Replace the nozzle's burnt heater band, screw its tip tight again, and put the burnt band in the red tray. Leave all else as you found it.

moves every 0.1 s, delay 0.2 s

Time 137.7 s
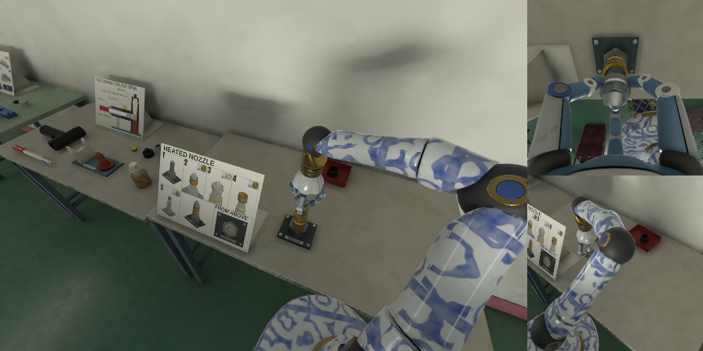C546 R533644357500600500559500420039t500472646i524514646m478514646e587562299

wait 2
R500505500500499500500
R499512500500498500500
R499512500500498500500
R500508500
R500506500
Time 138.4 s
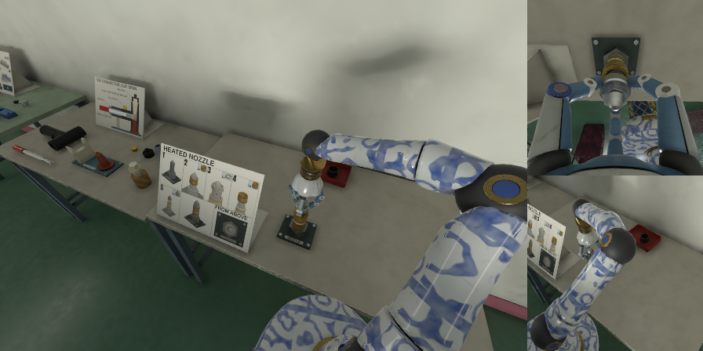C546 R533647357500600500561500421039t500472646i524514646m478514646e587563300

R500506500
R500504500
hold
hold
R499499500500511500500
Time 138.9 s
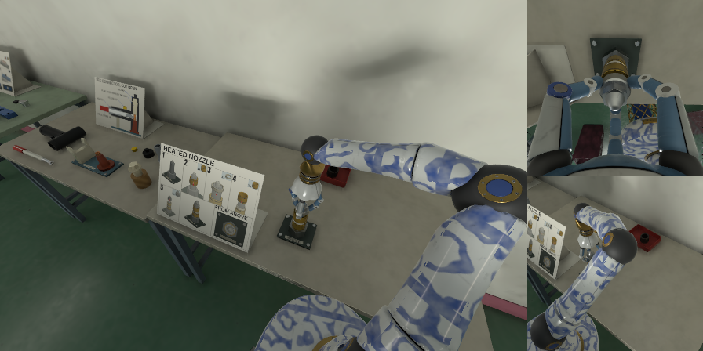C546 R533651357500600500561500421039t500472646i524514646m478514646e588564301

R499499500500524500500
R500499500500537500500
R500499500500549500500t500531484
R500499500500553500500
R500499500500554501500
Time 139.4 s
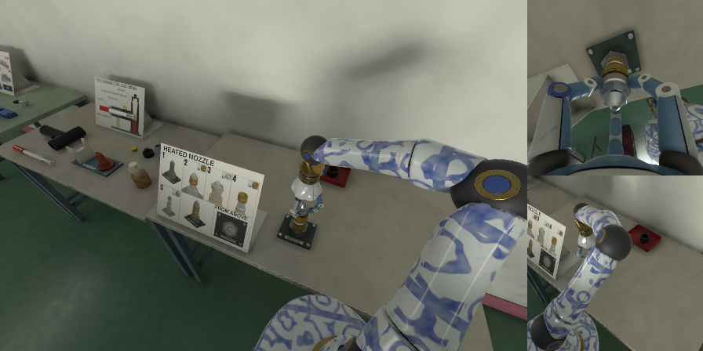C546 R533651357500600500521500402039t500472646i524514646m478514646e584561300

R500499500500554501500
R500499500500553500500e483489495
R500499500500553500500
R500499499500554500500
R500499499500554500500
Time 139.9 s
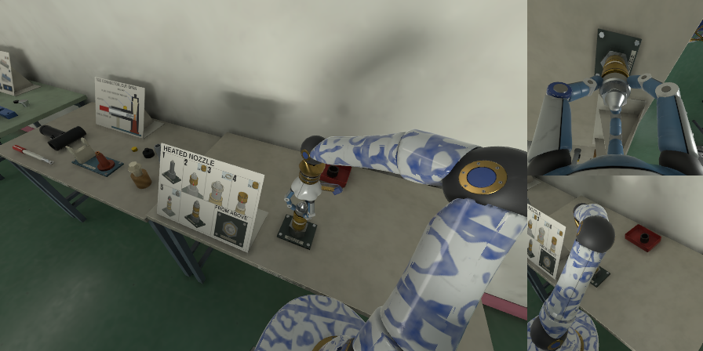C546 R533651357500600500434500425039t500472646i524514646m478514646e574552296

R501499499500554501500
R501499499500554501500
R500499499499553500500
R500499499499554500500
R500499499500554500500
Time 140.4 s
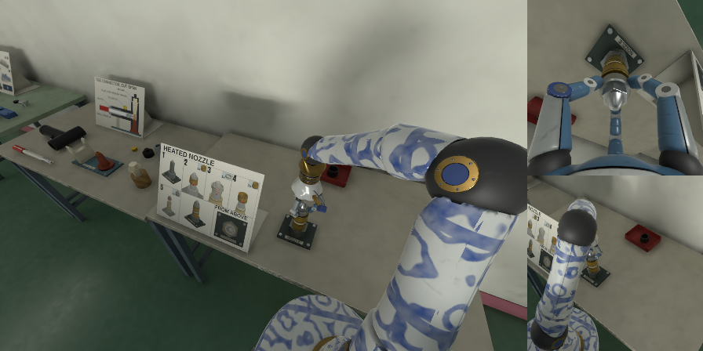C546 R534651358500600500404500529039t500472646i524514646m478514646e564547294

R500499498500553500500e490496498
R500499498500553501500
R499499499500554501500
R499499499500554500500i462478471m537476471
R499499499500553500500
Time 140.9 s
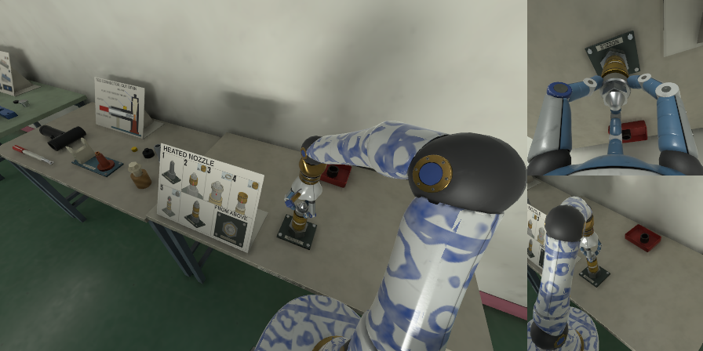C546 R534651357500600500477500597039t500472646i524514646m478514646e556545292

R499499499500553500500
R499499499500554501500
R499499499500554501500
R499499499500553500500
R499499499500554500500
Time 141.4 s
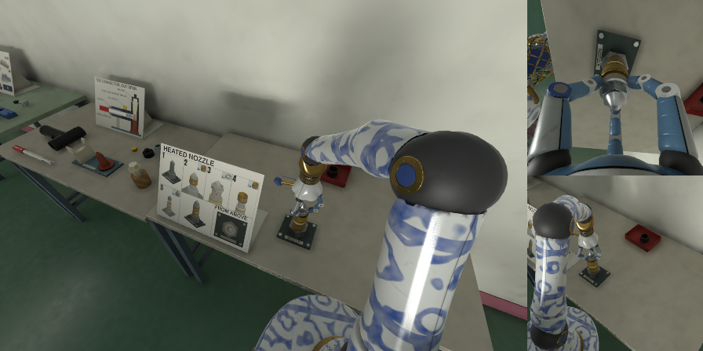C546 R534651357500600500573500569039t500472646i523514646m478514646e550544292

R499499500500554500500
R499499500500554500500e494500499
R499499500500553500500
R500499500500553501500
R500499500500554500500
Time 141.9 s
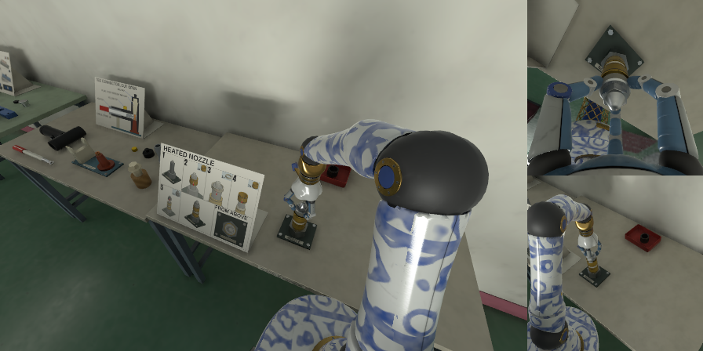C546 R534651357500600500596500472039t500472646i523514646m478513646e545543291

R500499500500552500500
R500499500500542500500
R500498500500529500500
R500498500500515500500
hold
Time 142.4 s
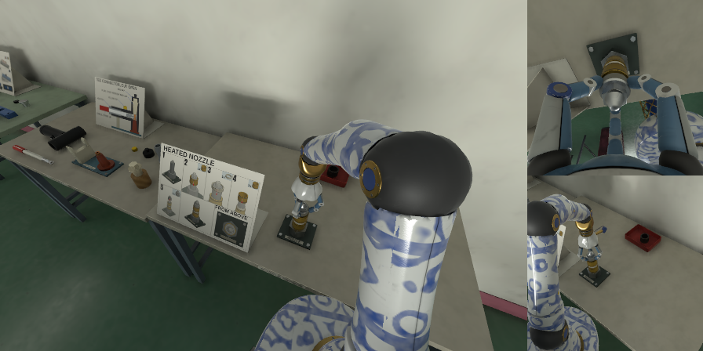C546 R534651357500600500537500407038t500472646i523514645m478513646e541543291

hold
R501499500t500524490i470481481m530482481
Rt500509497i489493495m511493495
R500499501t500499500i500500501m500500501
R500500501500497500500t500499500i501501500m499501500
R500500500500486500500t500498500i501500500
R500500500500473500500t500498499i502500499m499500499
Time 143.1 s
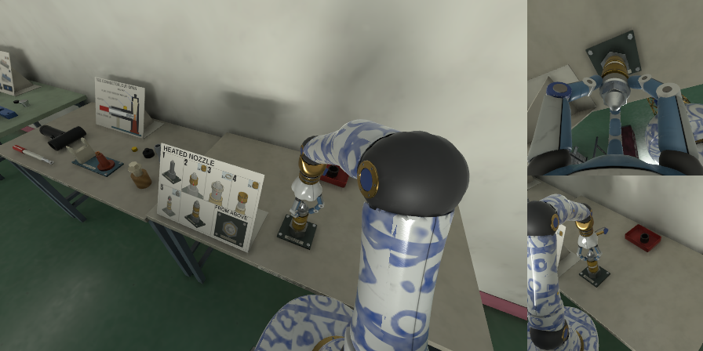C546 R534651357500600500530500405042t500470646i525516646m476514647e540543291

R500500500500461500500t500494500i505502500m495503500
R500500500501451500500t500493500i508503500m492505500
R500500500501447500500m493505500
R500500500500446499500i504502500m496502500
R500500500500446499500e512501502
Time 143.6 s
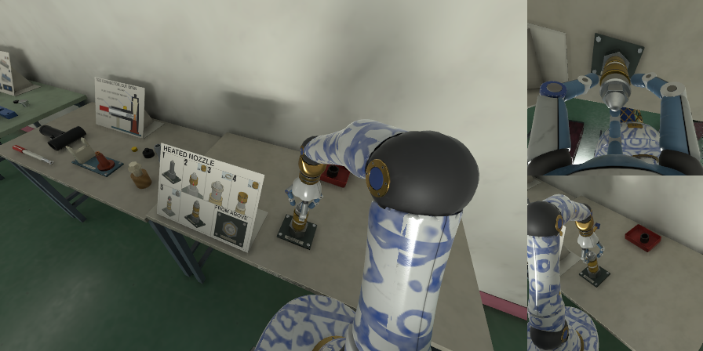C546 R533651357500600500584500446056t500464646i531518646m469518646e542543291

R500499500500447500500
R501499500500447500500
R500500500500446500500
R500500500500446500500
R500500500500447500500
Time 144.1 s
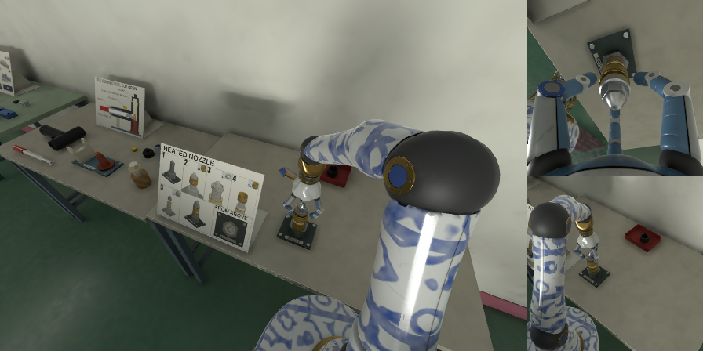C546 R534651358500600500589500545061t500462646i533519646m467519646e548543291

R500500500500447500500
R500500500500446500500
R500500500500446500500
R501500500500446499500
R500500500500447499500e515504503
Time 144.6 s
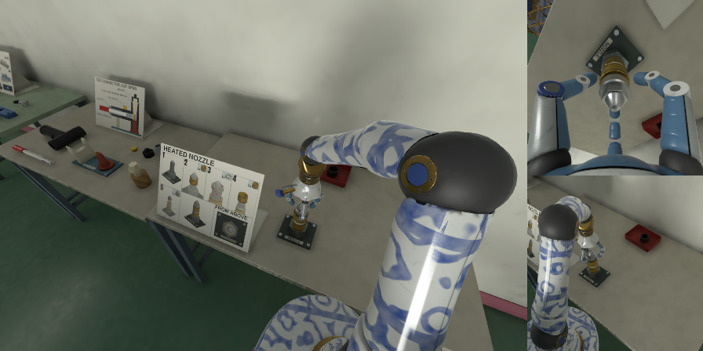C546 R534651358500600500506500600061t500462646i533519646m467519646e553544292

R500500500500446500500
R501499500500446500500
R500500500500447500500
R500500500500447500500
R500500500500446500500
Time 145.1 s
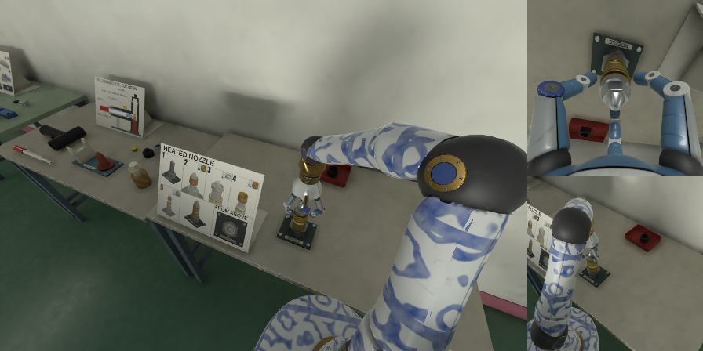C546 R534651358500600500417500555061t500462646i533519646m467519646e560546293

R500500500500446500500
R500500500501447500500
R500500500501447500500e519509504
R500500499500448499500t500502500i498499500m502499500
R500500500500456499500t500504500i496498500m504498500
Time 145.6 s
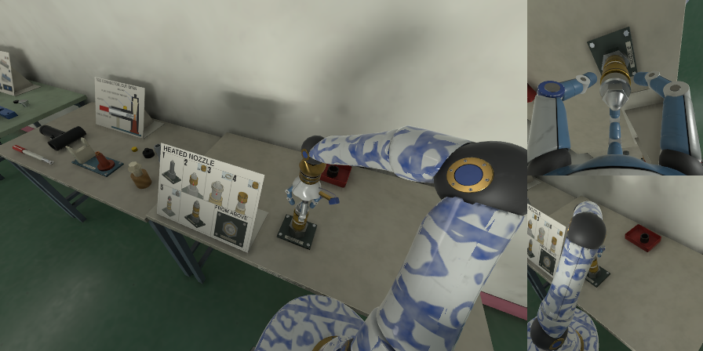C546 R534651358500600500410500456061t500462646i533519646m467519646e569550295

R500500500500466500500
R500500500500481500500t500504500i497498500m504498500
Rt500504500i497498500m504498500
Ri497498500m504498500
Rt500504500i497498500m504498500
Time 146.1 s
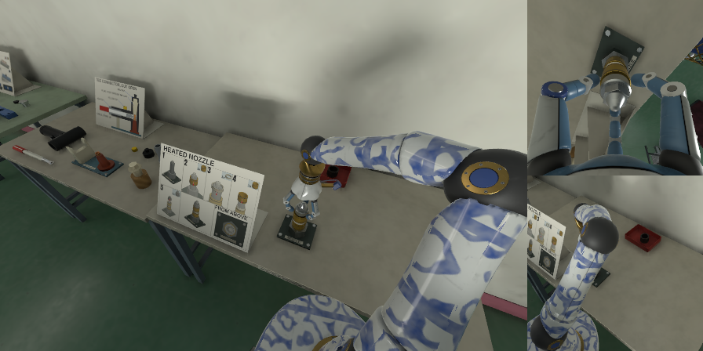C546 R534651358500600500453500412052t500466646i530517646m470517646e576554298

Rt500504500i497498500m504498500
R500499500500502500500i497498500m504498500
R500499499500514500500t500505499i494496498m507496498
R500500499500528500500t500517493i478487490m522487489
R500500500500540500500t500529485i465481477m534479476
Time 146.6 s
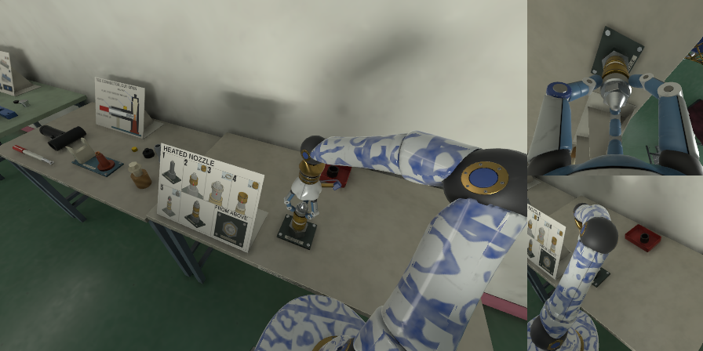C546 R533651358500600500449500414044t500471646i527515646m475515647e576554297

R500500500500549501500t500532482i462480474m537477472e486492496
R500499500500553501500t500531483
R500499500500554500500m536477473
R500499500500554500500
R500499500500554500500
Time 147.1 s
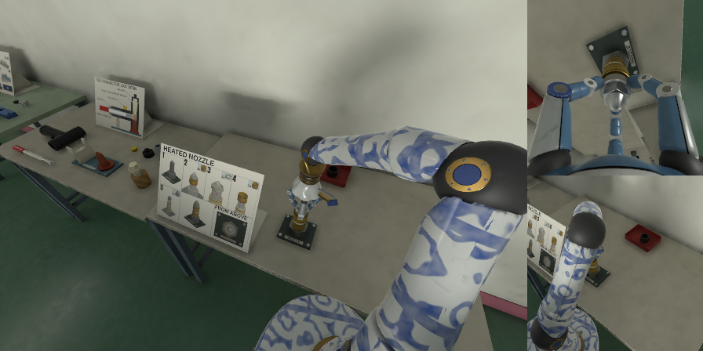C546 R533651358500600500401500483039t500473645i524514645m477514645e568549295

R500499500500553500500
R499499500500554501500
R499499500500554501500
R499499500500554500500e490497498
R499499500500553500500
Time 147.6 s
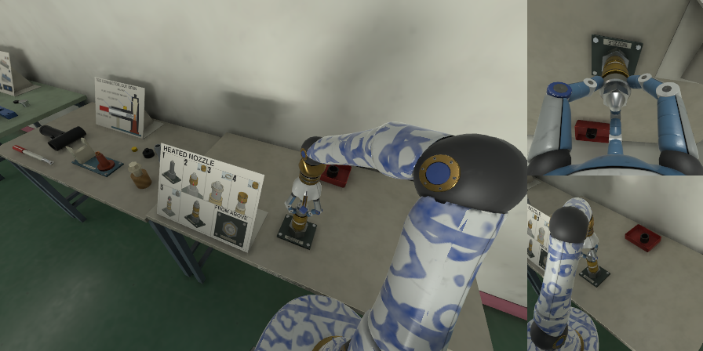C546 R534651358500600500428500570039t500473645i524514645m477514645e559546293

R500499500500553501500
R500499500500554501500
R499499500500554500500
R499499500500554500500
R500499500500554500500
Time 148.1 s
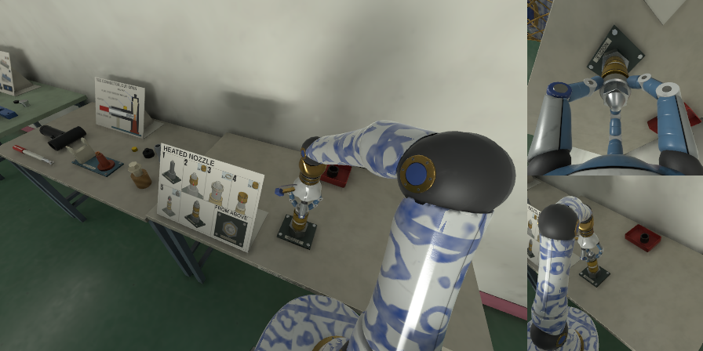C546 R534652357500600500534500594039t500473645i524514645m477514645e553544292

R500499500500553500500m536476473
R500499500500554500500
R500499500500554501500
R500499500500553501500
R500499500500553500500
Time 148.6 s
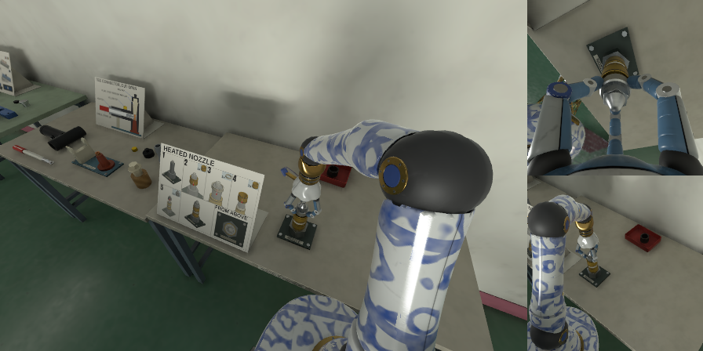C546 R534652357500600500598500518039t500473645i524514645m477514645e547543292

R500499500500554500500e494499499
R500499500500554500500
R500499500500552500500
R500499500500544500500
R500499500500534500500
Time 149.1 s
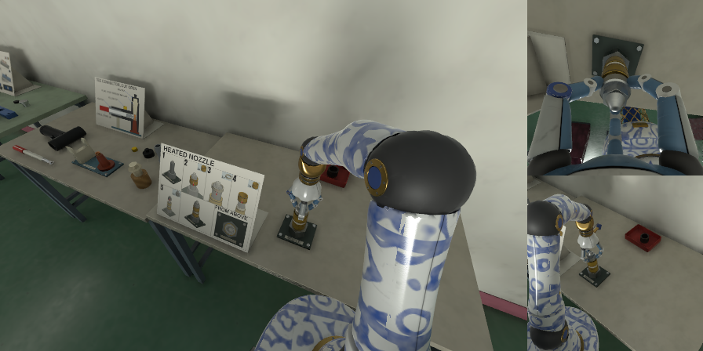C546 R533652357500600500566500424039t500473645i524514645m477514645e542543291

R500499500500519500500
hold
hold
Rt500523489i471484483m528481482
Rt500508497i489494496m511493496
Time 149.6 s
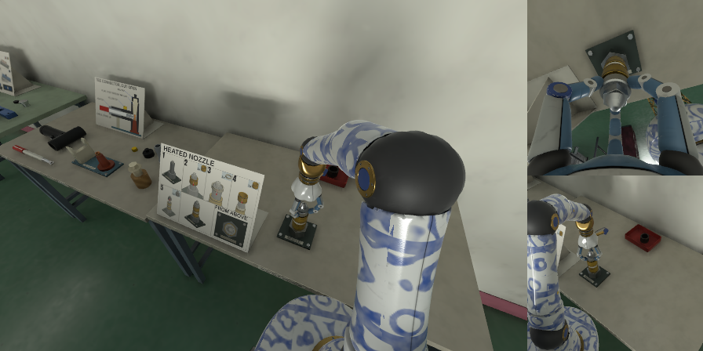C546 R533652357500600500529500404039t500473645i524514645m477514645e540543291

Rt500499500i500500501m500500501
R500499500501497500500t500499500i501501500m499500500
R500499500501485500500t500499500i501501500m499501500
R500500500500472500500t500499499i501500499m499501499
R500500500500459499500t500495500i504502500m495504500
R500500500500450499500t500492501i507503500m493505500
R500500500500447500500t500494501m494503500
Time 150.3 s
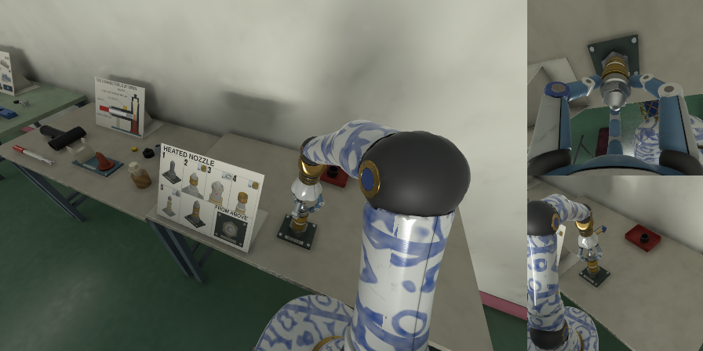C546 R533651357500600500550500413045t500470646i527516646m474515646e541543291

R500500500500446500500i504502501
R500500500500446500500t500499500m499500500e512501501
R500500500500446500500
R501499500500447500500
R500500500500447500500
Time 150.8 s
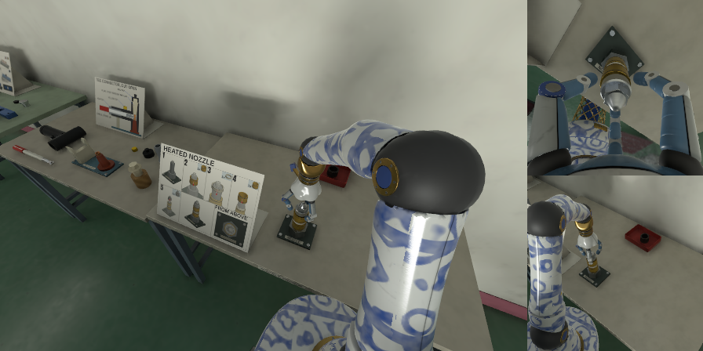C546 R533652358500600500600500496060t500463646i533519647m467519646e545543291

R500500500500446500500
R500500500500446500500
R500500500500447500500
R500500500500447500500
R500500500500446499500e514503502
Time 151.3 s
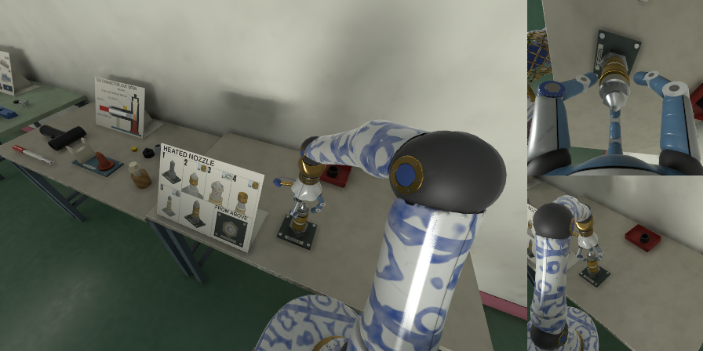C546 R533651358500600500554500584060t500462646i533519647m467519646e550544292

R500499500500446499500
R500500500500447500500
R500500500500447500500
R500500500500446500500
R500500500500446500500
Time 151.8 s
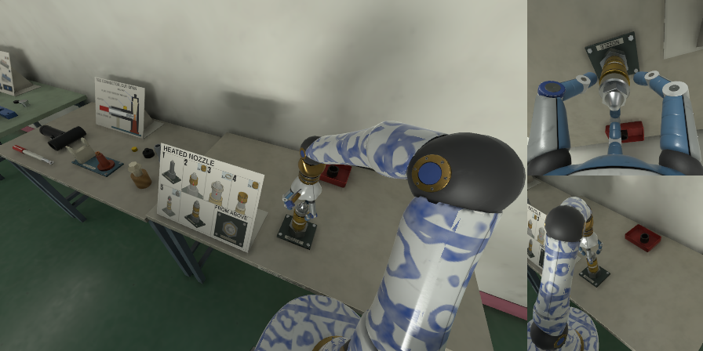C546 R533651358500600500454500589060t500462646i533519647m467519646e557545293

R500500500500447500500
R500500500500447500500
R500500500500447500500e519508504
R500500499501446499500
R501500500501446500500
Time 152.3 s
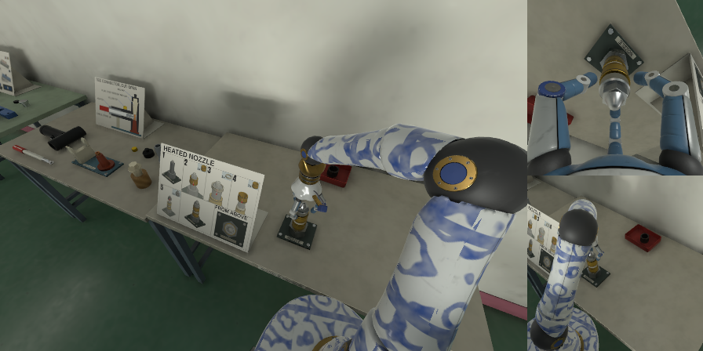C546 R533651358500600500400500506060t500462646i533519647m467519646e565548295

R500500500500448500500t500502500i497498499m502499500
R500500500500455500500t500504500i495497499m504498500
R500500499500465500500t500504500i495497500
R500500499500480500500t500504500m504498500
Rt500504500i496498500m504498500
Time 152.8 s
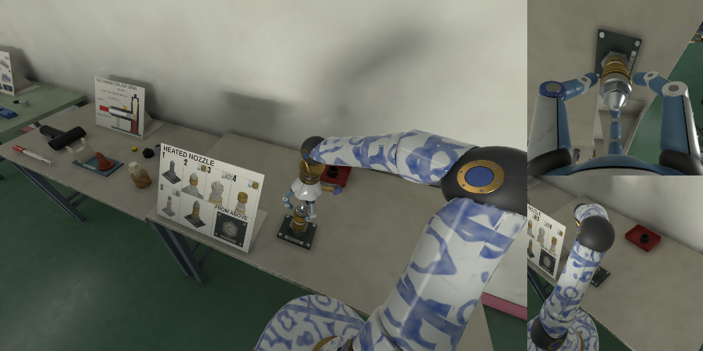C546 R533651358500600500441500419056t500464646i531518646m469518646e574553297

Rt500504500i496498500m504498500
Rt500504500i496498500m503498500
Rt500504500i496498500m503498500
R500499500500503500500t500499500i499500500m499500500
R500499500500515500500t500512496i484491493m515491494e497498499
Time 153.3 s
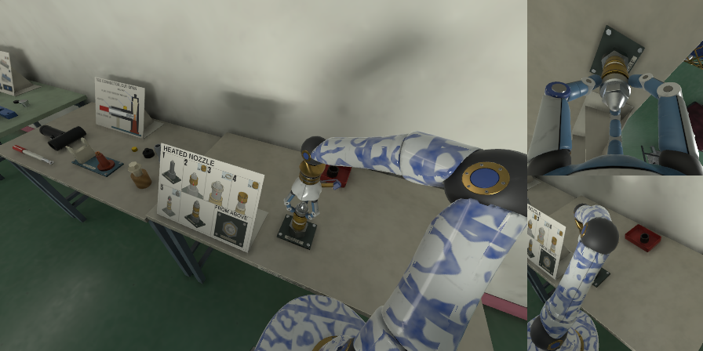C546 R534651358500600500456500410045t500470646i526515647m474515646e576554297

R500500500500529500500t500525489i469482482m530482483
R500500500500542500500t500533482i460477471m539477472
R499499500500550500500
R499499500500553500500t500531483i462478472m537478473
R500499500500554500500
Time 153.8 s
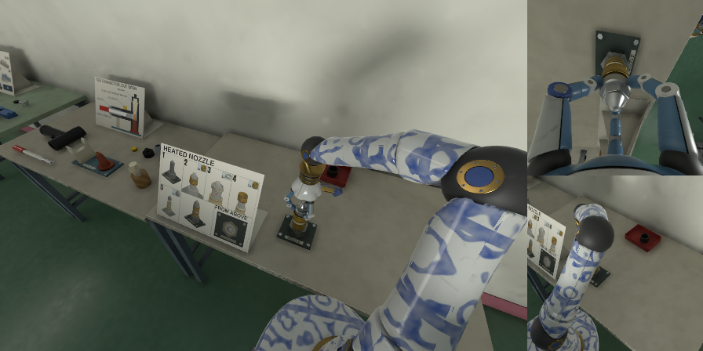C546 R534652358500600500423500436040t500472646i524514646m476514646e572552296

R500499500500554500500
R499499500500553500500
R499499500500554501500e488496498
R499499500500554501500
R500499500499553500500
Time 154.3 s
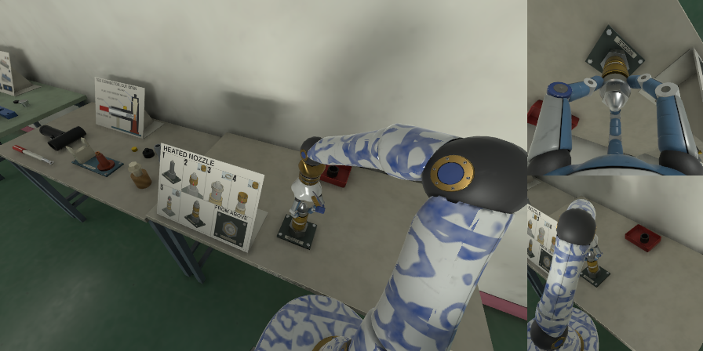C546 R533652357500600500406500533039t500473646i524514646m477514646e562547294

R499499500499553500500
R499499500500554500500
R499499500500554500500
R500499500500553501500
R500499500500553501500
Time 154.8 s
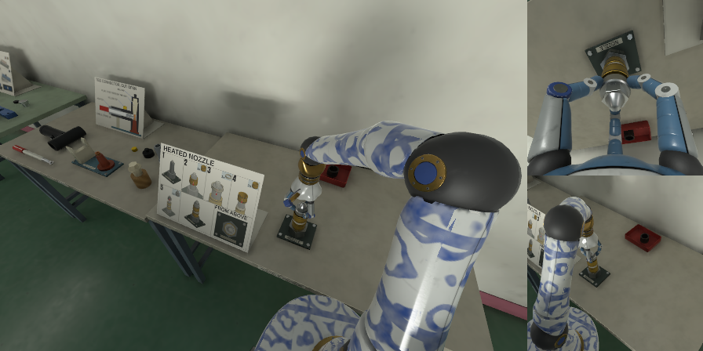C546 R533652357500600500471500596039t500473646i524514646m476514646e555545293

R499499500500554500500
R499499500500554500500
R499499500500554500500
R500499500500554500500e494499499
R500499500500553500500
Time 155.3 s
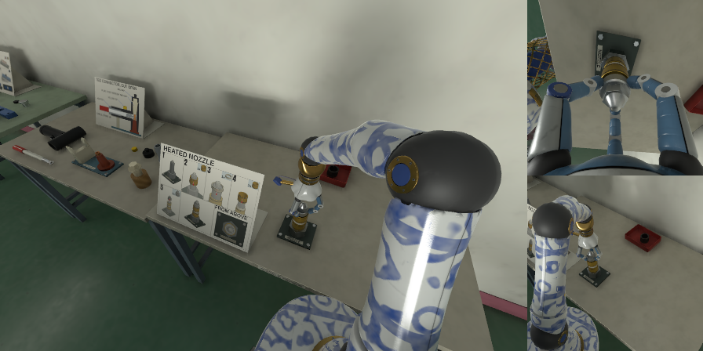C546 R533652357500600500575500566039t500473645i523514646m476514646e548544292

R500499500501554501500
R499499500501554500500
R499499500500554500500
R500499500500554501500
R500499500500552500500
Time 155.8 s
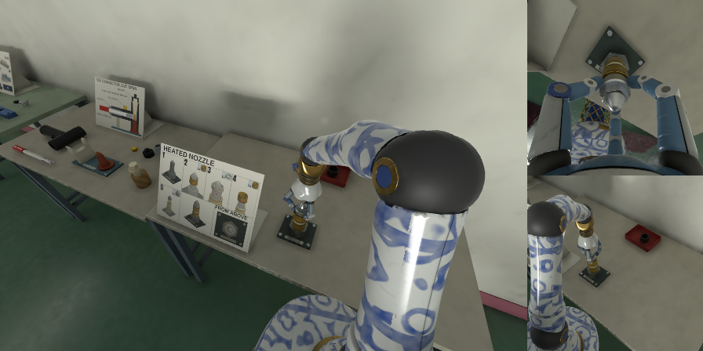C546 R533652357500600500598500478039t500473645i524514646m476514646e544543291

R499499500500545500500
R499499500501535500500
R500499500501520500500
hold
hold
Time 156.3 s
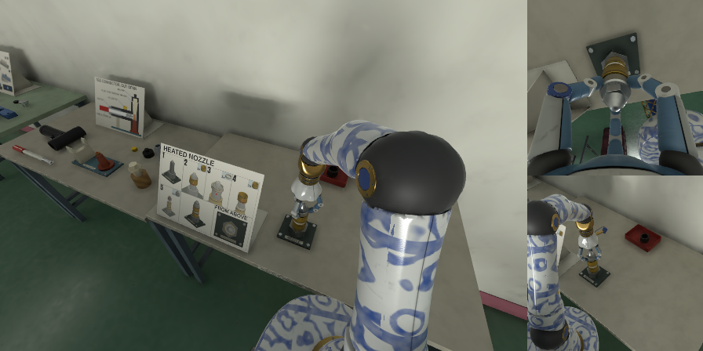C546 R533652357500600500534500406039t500473645i524514646m477514646e539543291

Rt500524489i469483481m530482482
Rt500508497i489493496m511493496
R499499500500499500500t500499500i500500501m500500501
R500499500500496500500t500499500i501500500m499501500
R500500500500485500500t500499500i501500500m499501500
R500500500500472500500t500498499i501500499m499501499
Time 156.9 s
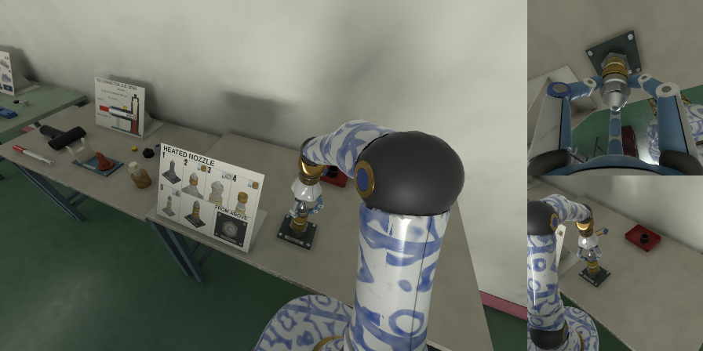C546 R533652358500600500529500404042t500471646i525515647m475514646e539543291

R500500500500459500500t500494500i505502499m495503500
R500500500501450500500t500492500i508504499m494504500e511500500
R500500500501447500500t500494501m494503500
R501499500500446499500i503502500
R500500500500446499500
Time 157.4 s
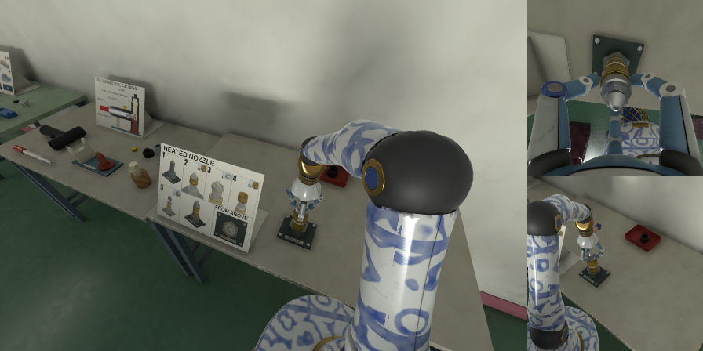C546 R533652358500600500579500439053t500465646i530517646m471517646e543543291

R500500500500447500500
R501500500500447500500
R500500500500446500500
R500500500500446500500
R501500500500447500500e513502502
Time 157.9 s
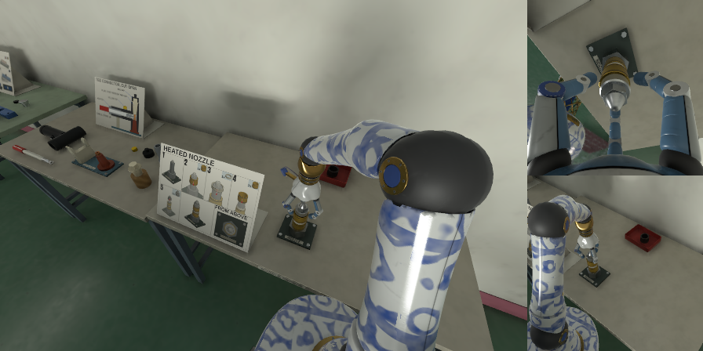C546 R533652358500600500593500537060t500462646i533519646m467519646e547543292

R501500500500446500500
R500500500500446500500
R499499500500447500500
R500499500500447499500
R501500500500446499500
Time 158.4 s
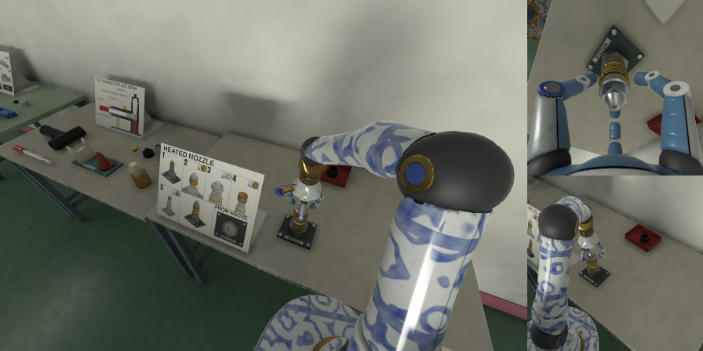C546 R533652358500600500514500599060t500462646i533519646m467519646e553544292

R500500500500446500500e516504503
R500500500500446500500
R500500500500447500500
R500500500500447500500
R501500500500446500500
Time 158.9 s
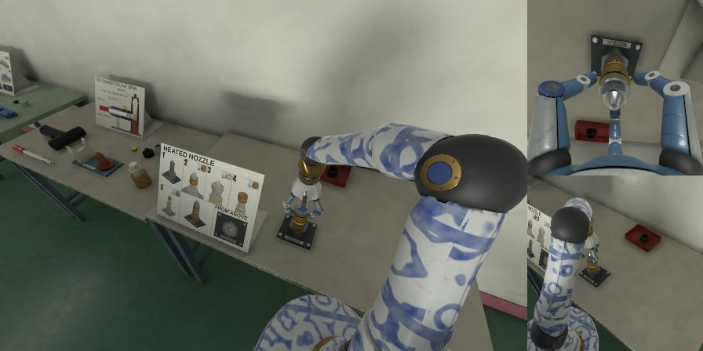C546 R533652358500600500422500562060t500462646i533519646m467519646e560546294

R500500500500446500500
R500500499501447499500
R500500500501447500500e520510504
R500500500500448500500t500502500i499499500m502499500
R501500500500454500500t500504500i497498500m504498500
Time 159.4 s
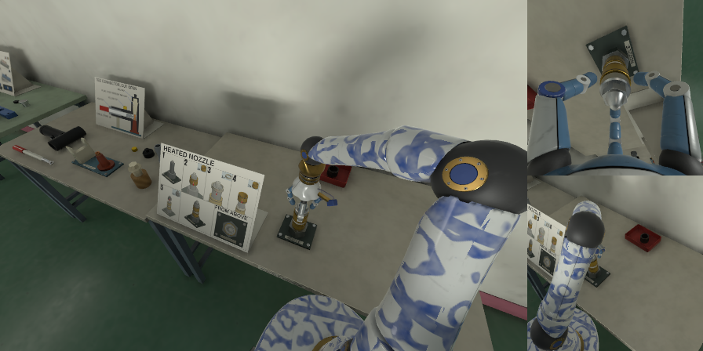C546 R533652358500600500407500464060t500462646i533519646m467519646e568550295

R500500500500464500500t500504500
R500500500500480500500t500504500i496498500m503498500
R500500500500494500500t500504500m503498500
Rt500504500i497498500m503498500
Rt500504500i497498500m503498500
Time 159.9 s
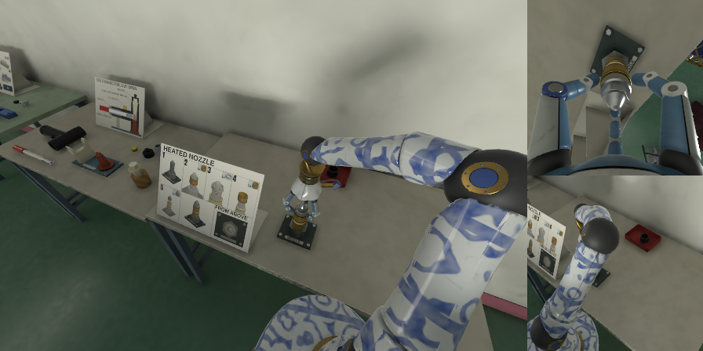C546 R533652358500600500455500411053t500466646i531518646m470517646e577555298

Rt500504500i497498500m503498500
R500500500500503500500t500499500i497498500m503498500
R500500500500515500500i501501500m503498500
R500500499500530500500t500507498i493496498m507496498
R500500499500542500500t500521492i477487489m522487489
